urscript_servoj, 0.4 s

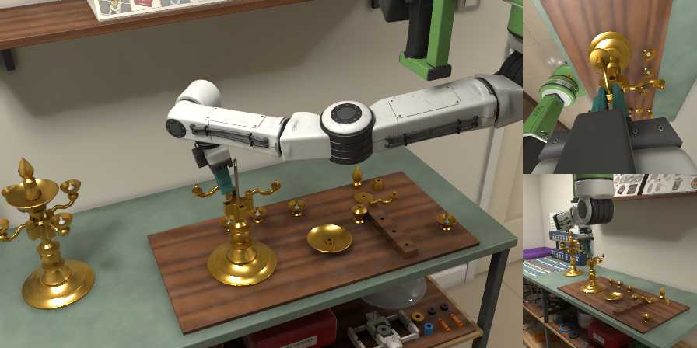R joints -86 80 79 42 -83 -97 -45, 648 534 263, 0 -18 -98, 100 -2 0, 13. Torso joints 596. Base. Camera -474 847 1035, 79 -28 -54, -36 -93 -4
servoj([-1.4924, 1.3935, 1.3842, 0.7262, -1.4420, -1.6922, -0.7784])
rq_move(219)
set_torso([0.596])
set_base([0.000, 0.000, 0.0000])

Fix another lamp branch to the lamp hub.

servoj([-1.4773, 1.3809, 1.3817, 0.7064, -1.4329, -1.6769, -0.7892])
rq_move(255)
set_base([0.000, 0.000, -0.0002])
